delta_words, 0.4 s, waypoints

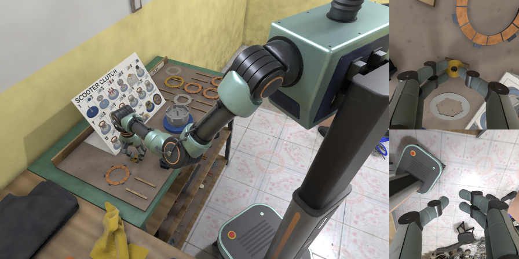R 450 782 992, 0 100 1, 29 -1 96, 16, tips 0 -17 146, 12 16 147, -12 16 147. L -268 904 733, 1 100 0, -98 1 20, 14, tips 0 15 145, 12 -17 146, -12 -15 147. Base. Camera 940, -1 71 70, 100 1 0

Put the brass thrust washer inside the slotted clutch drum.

R left 1 close 1t500500500i500501499m500500500 L right 5 up 15 away 7 ccw 1 close 14t500492497i500504498m500508497
